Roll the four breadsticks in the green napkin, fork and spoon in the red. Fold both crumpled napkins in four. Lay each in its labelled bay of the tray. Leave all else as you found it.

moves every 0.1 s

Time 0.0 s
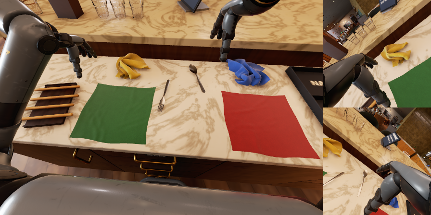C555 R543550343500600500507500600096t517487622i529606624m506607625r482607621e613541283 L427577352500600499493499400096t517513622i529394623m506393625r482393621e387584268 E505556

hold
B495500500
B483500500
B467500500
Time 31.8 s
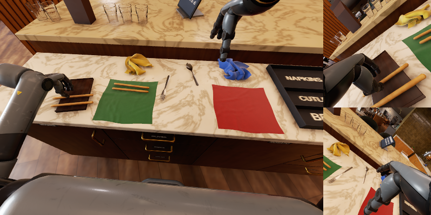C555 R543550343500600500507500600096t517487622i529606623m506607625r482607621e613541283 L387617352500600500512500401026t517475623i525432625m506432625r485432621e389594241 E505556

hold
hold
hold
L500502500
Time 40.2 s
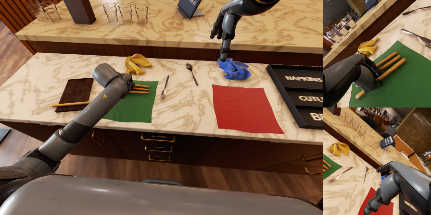C555 R543550343500600500507500600096t517487622i529606623m506607625r482607621e613541283 L457626362500600500491500400009t517467624i525442624m506442625r487445620e406604267 E505556

Lt500502500i500498500m500498500r500498500
Lt500502500i500497500m500497500r500497500
Lt500504500i500496500m500495500r499494500
Lt500505500i501494500m500492500r499491500
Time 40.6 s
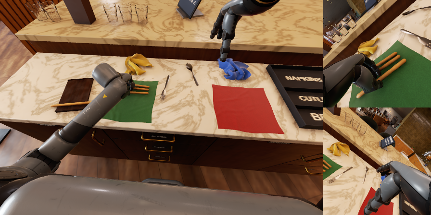C555 R543550343500600500507500600096t517487622i529606623m506607625r482607621e613541283 L457626362500600500491500400016t516470624i525438624m506438624r486441620e406604267 E505556

Lm500492500r499491500
Li500496500m500493500
Lm500495500
Lm500498500
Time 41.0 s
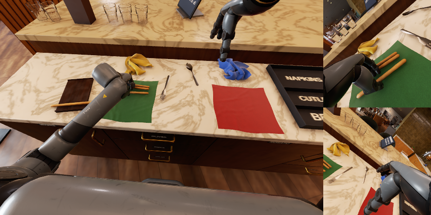C555 R543550343500600500507500600096t517487622i529606623m506607625r482607621e613541283 L457626362500600500491500400025t516473624i525433624m506430624r486433620e406604267 E505556

hold
Lm500501500
Lm500502500
L500495500m500503500
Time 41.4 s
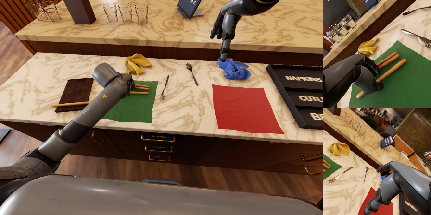C555 R543550343500600500507500600096t517487622i529606623m506607625r482607621e613541283 L457626362500600500491500400025t516473624i525433624m506431624r486433620e406604267 E505556

L499487500
L498482499e495494505
L496481498500499500500
L488483496
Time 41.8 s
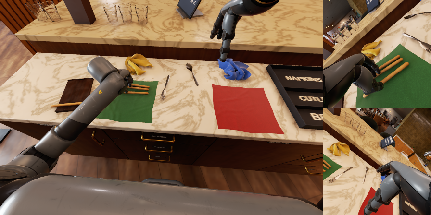C555 R543550343500600500507500600096t517487622i529606623m506607625r482607621e613541283 L456619362500600500492500400024t516473624i525433624m506433624r486433620e404602268 E505556

L478487493500498500500
L467491489500497500500
L458493486500497500500
L453494485500496500500
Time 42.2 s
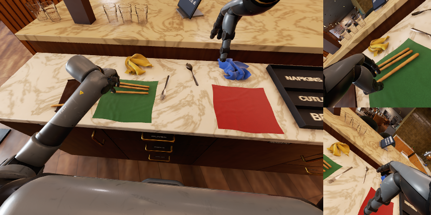C555 R543550343500600500507500600096t517487622i529606623m506607625r482607621e613541283 L440614357500600500496500400024t516473624i525433624m506433624r486433620e399601261 E505556

L450495484500495500500
L451497485500495501500
L454498486499496501500
L457500487499496501500
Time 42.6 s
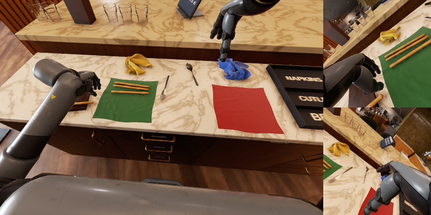C555 R543550343500600500507500600096t517487622i529606623m506607625r482607621e613541283 L419613350500600500503500400024t516473624i525433624m506433624r486433620e393598248 E505556

L459502487500496500500
L460503487500496500500
L460504487500496500500
L461506487500497501500
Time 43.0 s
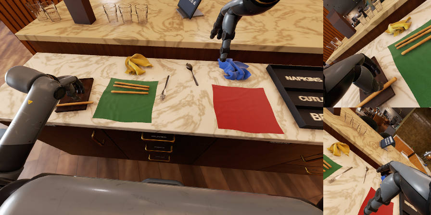C555 R543550343500600500507500600096t517487622i529606623m506607625r482607621e613541283 L402615344501600500509500400024t516473624i525433624m506433624r486433620e391597237 E505556

L464507488500497501500
L471506491499497500500
L479505494499498500500
L487503496
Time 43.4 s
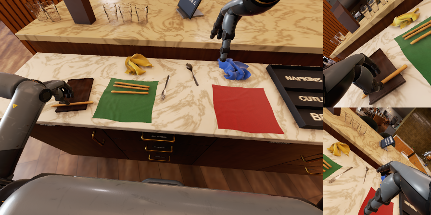C555 R543550343500600500507500600096t517487622i529606623m506607625r482607621e613541283 L391617341500600500512500401024t516473624i525433624m506433624r486433620e391596231 E505556

L495502498500499501500
hold
hold
hold
hold
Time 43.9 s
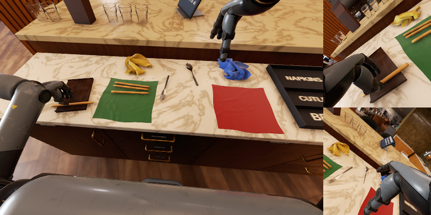C555 R543550343500600500507500600096t517487622i529606623m506607625r482607621e613541283 L390618340500600500512500401024t516473624i525433624m506433624r486433620e391596231 E505556

L500501500
L500503500
L500506500
L500508500
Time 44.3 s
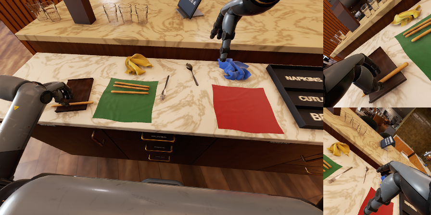C555 R543550343500600500507500600096t517487622i529606623m506607625r482607621e613541283 L390619340500600500512500401024t516473624i525433624m506433624r486433620e392596230 E505556

L500509500
L500509500
L500509500
L500508500
